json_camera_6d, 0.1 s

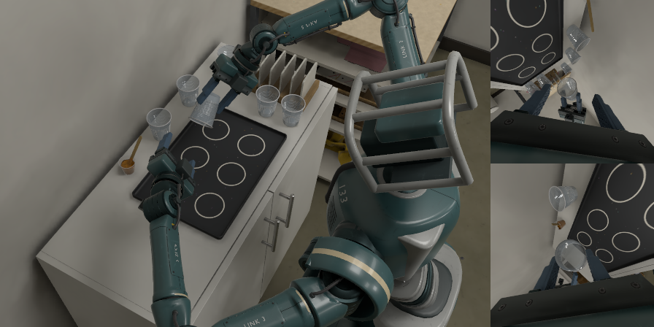R -87 -150 1362, -63 70 34, 71 34 62, 50. L -156 -28 1277, 7 -57 82, -54 -71 -45, 80. Base. Camera 2002, 3 -60 -80
{"right": {"position": [-0.087, -0.150, 1.362], "rotation": [-0.317, -0.636, 0.704, 0.708, 0.335, 0.621], "gripper": 0.050}, "left": {"position": [-0.156, -0.028, 1.277], "rotation": [-0.836, 0.417, 0.357, -0.545, -0.710, -0.447], "gripper": 0.080}, "base": [0.000, 0.000, 0.000]}

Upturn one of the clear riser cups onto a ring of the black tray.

{"right": {"position": [-0.083, -0.170, 1.374], "rotation": [-0.311, -0.727, 0.612, 0.760, 0.196, 0.620], "gripper": 0.048}, "left": {"position": [-0.156, -0.029, 1.275], "rotation": [-0.836, 0.417, 0.357, -0.545, -0.710, -0.447], "gripper": 0.080}, "base": [0.000, 0.000, 0.000]}
